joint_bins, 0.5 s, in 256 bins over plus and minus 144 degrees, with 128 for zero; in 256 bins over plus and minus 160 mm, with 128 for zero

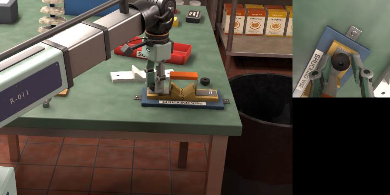R joints 38 98 107 106 0 -98 18, 574 -414 46, 0 0 -100, 83 55 0, 36. Torso joints 554. Base. Camera -663 -397 653, 89 0 -46, 2 -100 4

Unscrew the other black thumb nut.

128 128 128 128 128 128 185 95 128 128 128 128
